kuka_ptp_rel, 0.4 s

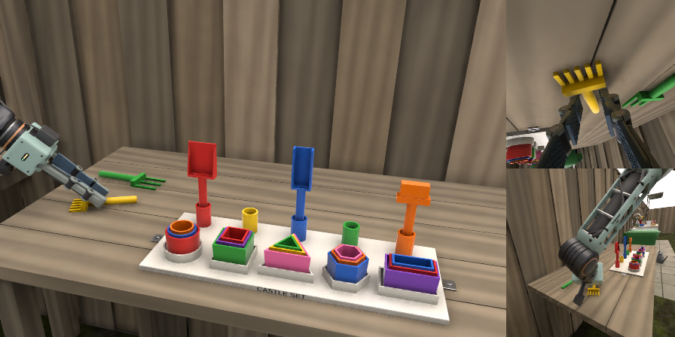R joints -22 58 18 83 -66 72 -42, 591 141 788, 30 -64 -70, 90 43 0, 29. Torso joints 276. Base. Camera -133 -392 1202, 89 24 -39, 26 -97 1

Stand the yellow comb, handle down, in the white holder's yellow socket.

GRIP(0.0)
